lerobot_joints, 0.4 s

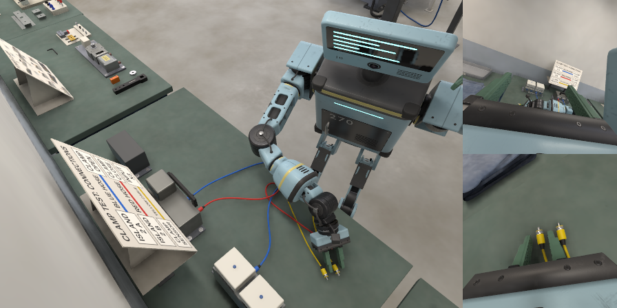R joints 101 5 -89 76 55 -48 31, 601 135 16, 44 51 -74, 76 -65 0, 31. L joints 73 99 33 142 -77 63 61, 284 263 523, 93 -37 -7, -36 -92 17, 110. Torso joints 414. Base. Camera 1072 82 1025, -53 -37 -76, -53 85 -4
{"right_j1.pos": 100.6, "right_j2.pos": 5.1, "right_j3.pos": -89.2, "right_j4.pos": 76.1, "right_j5.pos": 55.0, "right_j6.pos": -47.5, "right_j7.pos": 30.8, "right_grip.pos": 29, "left_j1.pos": 73.4, "left_j2.pos": 99.0, "left_j3.pos": 32.7, "left_j4.pos": 141.8, "left_j5.pos": -76.9, "left_j6.pos": 62.9, "left_j7.pos": 60.9, "left_grip.pos": 100, "t1.pos": 414.4, "forward.pos": 0.0, "left.pos": 0.0, "turn_left.pos": 0.0}

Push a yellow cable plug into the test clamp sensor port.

{"right_j1.pos": 100.6, "right_j2.pos": 5.1, "right_j3.pos": -89.2, "right_j4.pos": 76.0, "right_j5.pos": 55.0, "right_j6.pos": -47.5, "right_j7.pos": 30.8, "right_grip.pos": 0, "left_j1.pos": 73.4, "left_j2.pos": 99.0, "left_j3.pos": 32.7, "left_j4.pos": 141.8, "left_j5.pos": -76.9, "left_j6.pos": 62.9, "left_j7.pos": 60.9, "left_grip.pos": 100, "t1.pos": 414.4, "forward.pos": 0.0, "left.pos": 0.0, "turn_left.pos": 0.0}
